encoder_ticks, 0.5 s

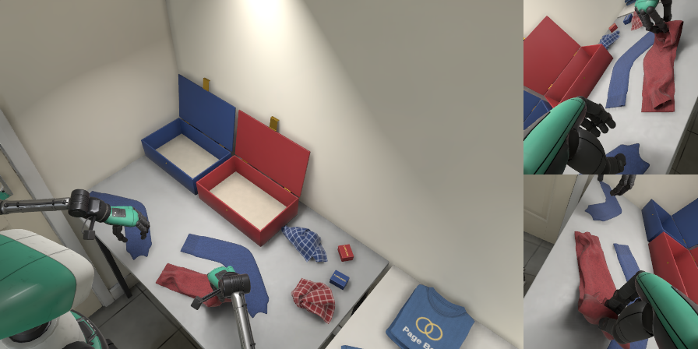R joints 60 49 -62 112 77 -64 -18, 448 -72 74, -2 -4 -100, 31 95 -4, 3, tips 16 34 125, 22 52 126, 4 52 125, -13 48 122, -27 49 109. L joints 116 99 -117 139 73 -50 13, 385 257 125, 1 1 -100, -86 52 -1, 40, tips 15 -20 124, 21 -75 126, 4 -75 125, -12 -75 122, -28 -77 109. Torso joints 229. Base. Camera 116 -561 1205, 50 47 -73, 67 -74 -1
2736,2603,1340,3321,2926,1324,1845,3,16,34,125,22,52,126,4,52,125,-13,48,122,-27,49,109,3368,3179,717,3631,2875,1484,2191,40,15,-20,124,21,-75,126,4,-75,125,-12,-75,122,-28,-77,109,229,0,0,2048

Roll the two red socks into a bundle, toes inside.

2779,2546,1322,3292,2928,1255,1835,0,19,70,108,19,30,116,5,43,121,-12,48,122,-27,49,109,3368,3180,717,3631,2875,1484,2191,40,15,-20,124,21,-75,126,4,-75,125,-12,-75,122,-27,-77,109,229,0,0,2048
